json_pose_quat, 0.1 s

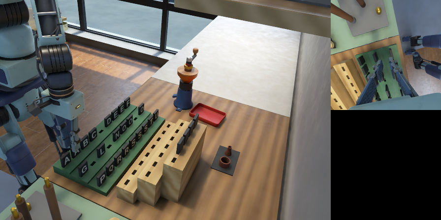R 389 -165 130, 0 0 -100, -100 1 0, 22. Base. Camera 868 -623 714, -30 76 -58, 91 42 7
{"arm": {"position": [0.389, -0.165, 0.130], "rotation": [0.001, -0.703, 0.711, 0.002], "gripper": 0.022}, "base": [0.000, 0.000, 0.000]}

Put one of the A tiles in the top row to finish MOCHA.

{"arm": {"position": [0.366, -0.174, 0.111], "rotation": [-0.002, -0.703, 0.711, 0.005]}}
